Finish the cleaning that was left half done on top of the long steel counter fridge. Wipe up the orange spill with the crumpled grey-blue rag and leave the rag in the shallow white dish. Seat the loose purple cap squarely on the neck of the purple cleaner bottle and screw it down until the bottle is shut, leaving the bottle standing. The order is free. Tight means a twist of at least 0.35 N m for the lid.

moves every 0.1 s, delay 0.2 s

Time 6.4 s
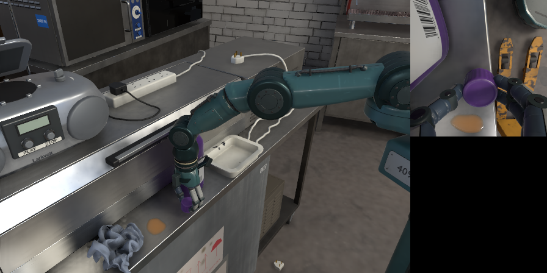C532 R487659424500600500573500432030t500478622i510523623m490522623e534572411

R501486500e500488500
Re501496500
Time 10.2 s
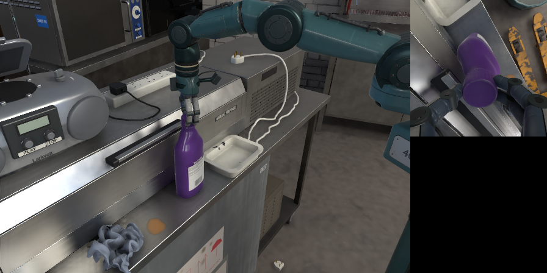C532 R488606449500600500532500405030t500478622i510523623m490522623e539540423

R502503499500550500500
R503503499500551499500
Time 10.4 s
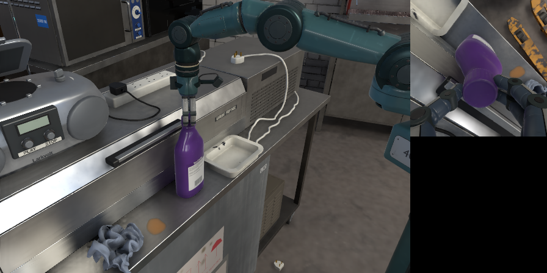C532 R488606449500600500503500400030t500478622i510523623m490522623e539540423

R503503499500552499500
R502503499500552500500
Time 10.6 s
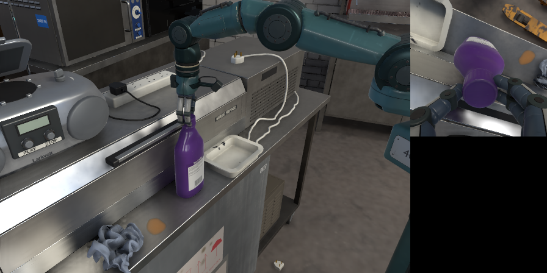C532 R488607449500600500467500406030t500478622i510522623m490522623e538540422

R503504499500551500500
R503504499500551500500
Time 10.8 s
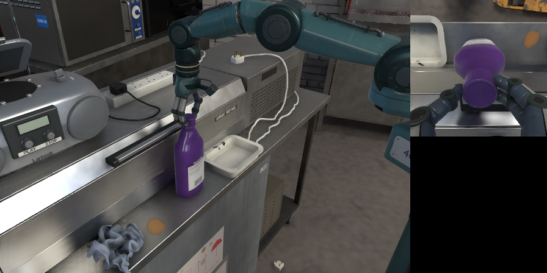C532 R488607449500600500435500424030t500478622i510523623m490523623e538540422

R502505499500552499500
R502506498500552499500
